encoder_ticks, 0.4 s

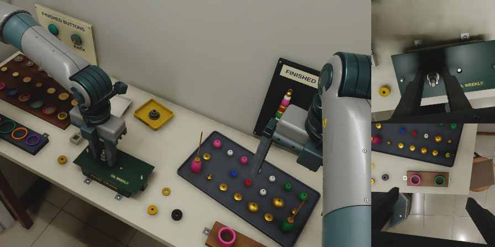R joints 143 58 -115 86 -64 113 -153, 523 -474 292, 0 0 -100, 0 -100 0, 128. L joints 112 13 -99 110 109 -79 99, 483 -30 59, 0 -1 -100, 11 -99 1, 35. Torso joints 560. Camera 136 -456 822, 57 32 -76, 55 -83 7
3675,2704,740,3023,1316,3332,309,128,3322,2201,923,3297,3288,1145,3177,35,560

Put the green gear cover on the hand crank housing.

3675,2704,740,3024,1316,3332,309,128,3319,2201,921,3297,3285,1146,3178,56,560
